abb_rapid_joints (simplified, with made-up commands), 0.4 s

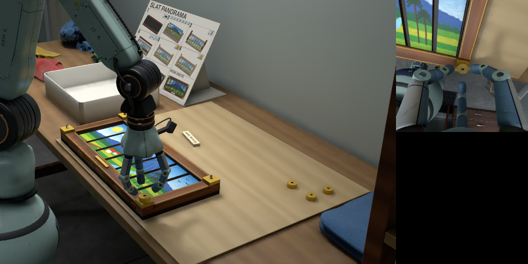R joints 47 -3 137 13 38 50, 190 -216 891, 1 0 -100, -29 -96 0, 38, tips 0 -27 147, 23 13 146, -23 13 147. Torso joints 177. Base. Camera -339 -1215 1561, 51 75 -43, 83 -55 2
MoveAbsJ [47.3,-2.6,137.2,13.5,38.2,49.5], v10, fine, tool0;
g_MoveTo 37.8;
Set_thumb [0.0,-26.6,146.9];
Set_index [23.5,13.4,146.4];
Set_middle [-23.5,13.5,146.6];
Set_torso [177.1];
Set_base [0.0,0.0,0.0];

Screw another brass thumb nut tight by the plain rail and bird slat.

MoveAbsJ [47.3,-2.8,137.0,13.3,38.7,49.7], v10, fine, tool0;
g_MoveTo 37.7;
Set_index [24.0,13.3,146.4];
Set_middle [-23.4,13.3,146.7];
Set_base [-0.2,0.0,0.0];
